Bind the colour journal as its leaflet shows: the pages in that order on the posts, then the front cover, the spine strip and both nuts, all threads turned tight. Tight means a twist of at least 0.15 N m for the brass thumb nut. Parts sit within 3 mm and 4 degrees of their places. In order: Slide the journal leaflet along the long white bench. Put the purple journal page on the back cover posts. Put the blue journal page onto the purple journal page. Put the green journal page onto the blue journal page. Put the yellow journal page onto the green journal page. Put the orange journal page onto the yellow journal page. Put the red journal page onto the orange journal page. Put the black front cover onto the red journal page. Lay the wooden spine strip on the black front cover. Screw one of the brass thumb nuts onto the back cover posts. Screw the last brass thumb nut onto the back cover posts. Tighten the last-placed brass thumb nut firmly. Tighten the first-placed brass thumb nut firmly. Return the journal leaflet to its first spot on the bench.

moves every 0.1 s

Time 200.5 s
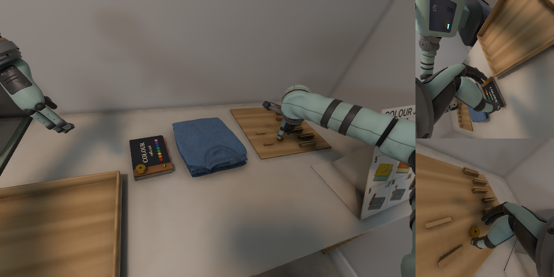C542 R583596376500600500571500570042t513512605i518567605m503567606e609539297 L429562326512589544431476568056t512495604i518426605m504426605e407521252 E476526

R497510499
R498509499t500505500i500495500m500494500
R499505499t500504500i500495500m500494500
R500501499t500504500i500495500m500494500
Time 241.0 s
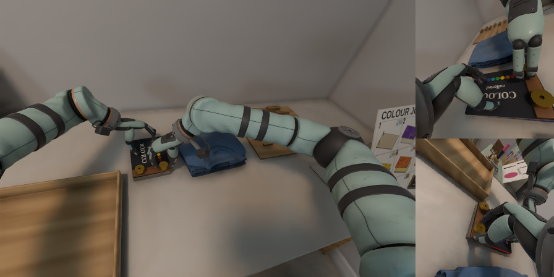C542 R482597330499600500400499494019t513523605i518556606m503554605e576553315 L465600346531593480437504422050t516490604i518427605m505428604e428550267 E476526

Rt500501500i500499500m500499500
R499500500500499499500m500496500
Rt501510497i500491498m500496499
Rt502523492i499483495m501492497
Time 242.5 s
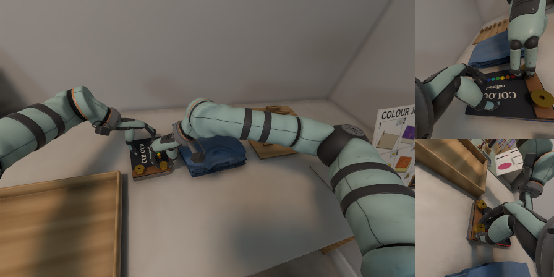C542 R482597330500600500401500511015t510525604i519554605m503552605e577551315 L465600346531593480437504422050t516490604i518427605m505428604e428550267 E476526

R499499501500512500500
R499499501500511500500t509526489i499483493m501493497
R500499501500511500500t510529487i499481492m501492496
R499499501500512500500t511532485i499479491m501491496
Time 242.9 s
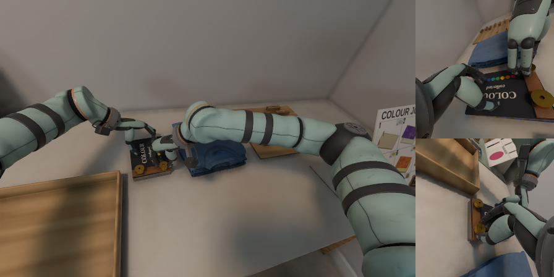C542 R482597330500600501403499526015t508525604i518554605m503552605e578550315 L465600346531593480437504422050t516490604i518427605m505428604e428550267 E476526

R499499501500512500500t511531485i498478491
R499499500500512500500
R499499500499512500500t512530485i495479490m501494497
R498499500499511499500t513529486
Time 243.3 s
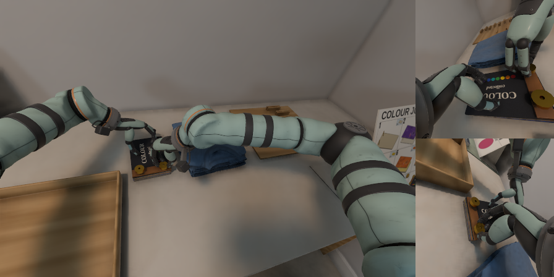C542 R482597330499600500411499545011t508527603i523552605m503550604e577549315 L464600346531593480437504422050t516490604i518427605m505428604e428550267 E476526

R498499500500511499500t513527488i493480491m500495498
R498499499500512500500
R498499498500509500500t514525489
Rt516524489m500497499
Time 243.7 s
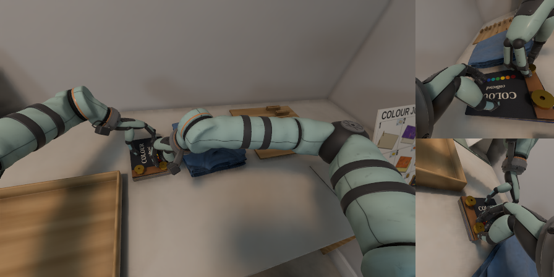C542 R482597330499600500419499559009t507528603i527550605m503549604e576549315 L464600346531593480437504422050t516490604i518427605m505429603e428550267 E476526

R497499499t517523490
Rt516522491i490483492m501498499
Rt516521491
R499500500t516521492i492483493
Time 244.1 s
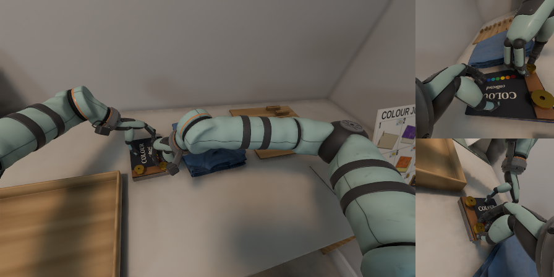C542 R482597330500600500419499559012t508527604i522553605m503549604e575549315 L464600346531593480437504422050t516490604i518427605m505429603e428550267 E476526

Ri497483494m500499500
Ri498483494
Ri497482493
R499500500
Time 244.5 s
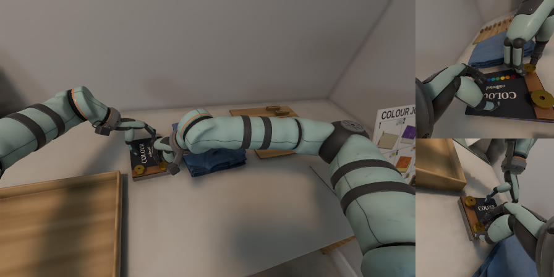C542 R482597330499600500419499559014t514525604i518555606m503548604e576549316 L464600346531593480437504422050t516490604i518427605m505428603e428550267 E476526

Ri498482494
hold
hold
hold
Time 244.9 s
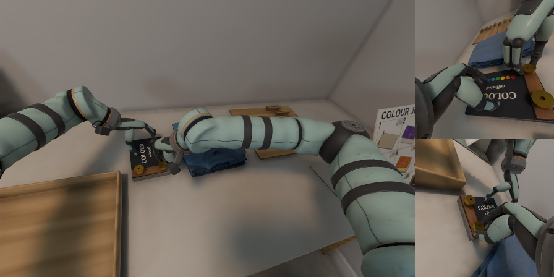C542 R483597330500600501419499559013t516526604i515555606m503548604e576549315 L464600346531593480437504422050t516491604i518427605m505429603e428550267 E476526

Rt507521491i501484494m500498498
hold
Rt505515495i501489496m500499499
Rt501504499i500497499m500501501
Rt500499500i500501500m500502501
Rt501499500i500501500m500503501
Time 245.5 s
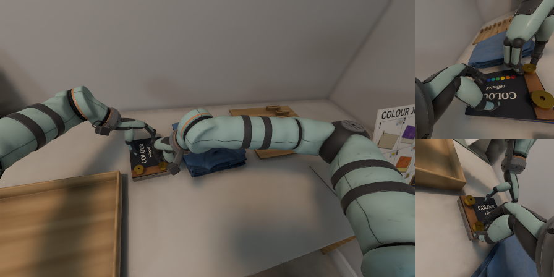C542 R483597330500600500419499559016t514524604i515556605m503548603e576549315 L464600346531593480437504422050t516491604i518427605m505429603e428550267 E476526

Rt501499500i500502500m500503501
Rt502498500i500502500m500504501
Rt501495500i500506500m500509501
Rt500494500i501505500m500512501
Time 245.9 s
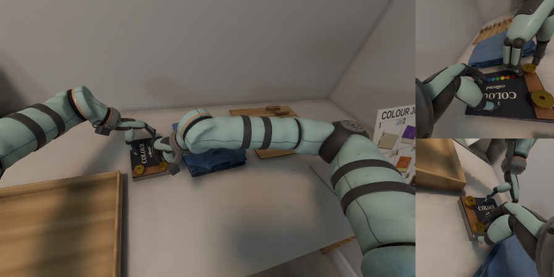C542 R482597330500600500419499559024t515520605i515560606m503554604e576549316 L465600346531593480437504422050t516490604i518427605m505428603e428550267 E476526

R499500501t498495500i502502500
Rt498498500i502499500m500504501
Rt498500500i502499500
hold
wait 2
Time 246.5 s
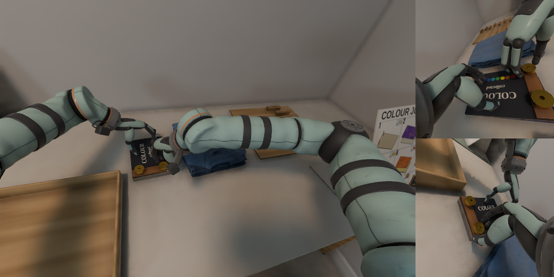C542 R482597330500600500419500559031t513518605i517561606m503561605e576549316 L465600346531593480437504422050t516490604i518427605m505428604e428550267 E476526

R499499500500481500500
R498499499500462500500
R498500500500455500500
R498500500500457500500
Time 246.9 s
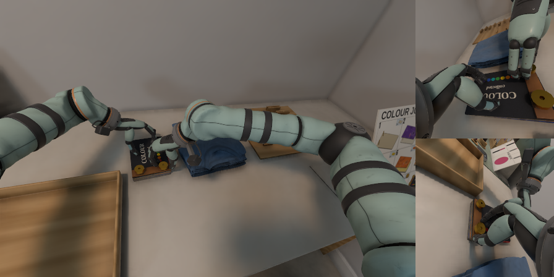C542 R482597330500600501400500510031t513518605i517561606m503561605e577550315 L464600346531593480437504422050t516490604i518427605m505428604e428550267 E476526

R498499500499473501500
R499499500499490501500
R500500501
hold
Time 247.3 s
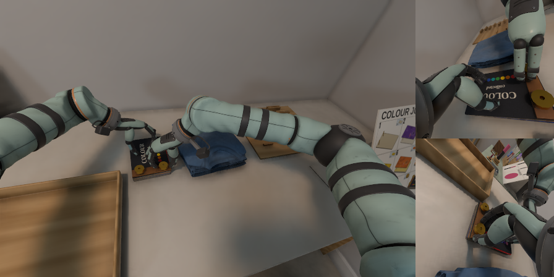C542 R482597330499600500400499493031t513518605i517561606m503561605e576551315 L465600346531593480437504422050t516490604i518427605m505428604e428550267 E476526

Rt500503500i500496500m500497500
Rt500509500i500494500m500495500
R499501500t500505500m500495500
Rt500505500i500494500m500495500
Rt500499500i500499500m500495500
